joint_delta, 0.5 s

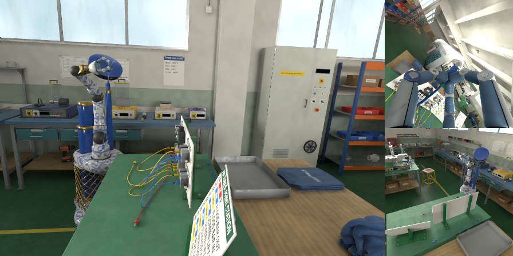R joints 36 -13 -17 70 98 90 2, 348 -32 647, 73 65 19, 51 -71 50, 5, tips 0 -10 133, 9 5 131, -8 6 133. Torso joints 352. Base. Camera 1869 -862 647, -65 72 -24, 73 68 4

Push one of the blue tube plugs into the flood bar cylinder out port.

R500500501500499500500495t500503498i500500500m503497498 B511417649
